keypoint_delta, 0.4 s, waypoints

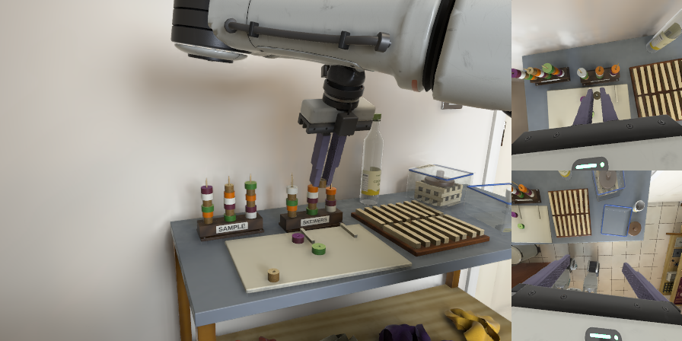R 520 44 651, 0 100 0, 99 0 14, 128. L 132 212 717, -11 94 32, 95 0 32, 17. Base. Camera 343, 0 26 96, 100 1 0

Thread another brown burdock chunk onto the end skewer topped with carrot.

R500500500500500500500501500 L536464582495499501504499503 B500500500
